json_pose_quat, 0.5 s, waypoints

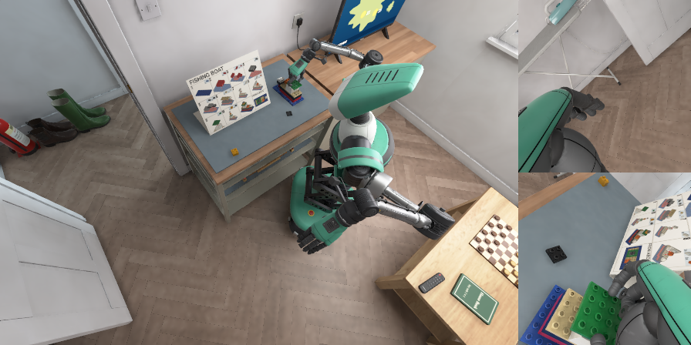R 362 -391 111, 1 0 -100, 69 73 1, 32, tips 15 15 109, 16 79 110, 7 45 62, -10 43 56, -22 42 51. L 245 500 266, 0 1 -100, -77 -64 0, 96, tips 15 12 123, 21 -106 124, 4 -106 125, -13 -107 122, -28 -104 102. Base. Camera 436 716 1054, 4 -46 -88, -99 -16 4
{"right": {"position": [0.362, -0.391, 0.111], "rotation": [0.004, 0.370, 0.929, 0.003], "gripper": 0.032, "thumb": [0.015, 0.015, 0.109], "index": [0.016, 0.079, 0.110], "middle": [0.007, 0.045, 0.062], "ring": [-0.010, 0.043, 0.056], "little": [-0.022, 0.042, 0.051]}, "left": {"position": [0.245, 0.500, 0.266], "rotation": [0.003, -0.905, 0.426, 0.001], "gripper": 0.096, "thumb": [0.015, 0.012, 0.123], "index": [0.021, -0.106, 0.124], "middle": [0.004, -0.106, 0.125], "ring": [-0.013, -0.107, 0.122], "little": [-0.028, -0.104, 0.102]}, "base": [0.000, 0.000, 0.000]}

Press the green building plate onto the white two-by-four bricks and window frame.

{"right": {"gripper": 0.043, "thumb": [0.013, 0.007, 0.118], "index": [0.015, 0.088, 0.119], "middle": [0.007, 0.043, 0.071], "ring": [-0.010, 0.041, 0.062], "little": [-0.022, 0.040, 0.056]}, "left": {"position": [0.245, 0.500, 0.265]}}
